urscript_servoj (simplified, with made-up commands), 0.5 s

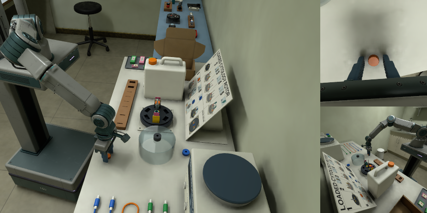R joints 58 73 44 77 124 -53 1, 572 -329 15, 0 0 -100, -1 -100 0, 40. Torso joints 582. Base. Camera 903 -927 857, -16 75 -65, 97 25 6
servoj([1.0046, 1.2823, 0.7633, 1.3366, 2.1596, -0.9220, 0.0158])
rq_move(163)
set_torso([0.582])
set_base([0.000, 0.000, 0.0000])

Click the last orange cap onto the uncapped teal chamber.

servoj([1.0047, 1.2814, 0.7640, 1.3360, 2.1604, -0.9236, 0.0149])
rq_move(255)
set_base([0.000, 0.000, -0.0003])
